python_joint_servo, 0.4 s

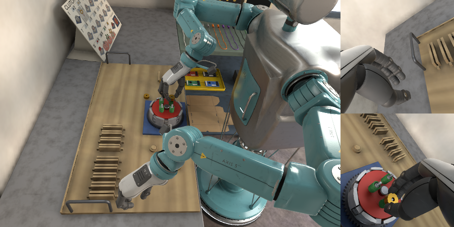R joints 102 17 -91 120 56 -86 86, 428 20 966, -3 -2 -100, 95 32 -3, 17, tips 15 30 125, 24 61 125, 7 63 125. L joints 128 71 -123 108 62 -65 69, 537 418 970, 0 0 -100, -91 -42 0, 21, tips 15 -29 125, 23 -64 126, 7 -65 126. Torso joints 261. Base. Camera 508 676 1552, -8 -69 -72, -100 4 8
right.servo_j([1.773, 0.297, -1.587, 2.099, 0.986, -1.504, 1.503])
right.gripper.move(0.017)
right.move_thumb(0.015, 0.030, 0.125)
right.move_index(0.024, 0.061, 0.125)
right.move_middle(0.007, 0.063, 0.125)
left.servo_j([2.233, 1.243, -2.149, 1.891, 1.079, -1.135, 1.204])
left.gripper.move(0.021)
left.move_thumb(0.015, -0.029, 0.125)
left.move_index(0.023, -0.064, 0.126)
left.move_middle(0.007, -0.065, 0.126)
torso.move(0.261)
base.move(0.000, 0.000, 0.000)

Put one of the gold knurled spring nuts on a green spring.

right.servo_j([1.792, 0.135, -1.608, 2.008, 1.036, -1.789, 1.927])
right.gripper.move(0.018)
right.move_thumb(0.015, 0.029, 0.125)
right.move_index(0.024, 0.062, 0.125)
right.move_middle(0.007, 0.064, 0.125)
left.servo_j([2.235, 1.245, -2.148, 1.892, 1.080, -1.136, 1.203])
left.move_middle(0.007, -0.064, 0.126)
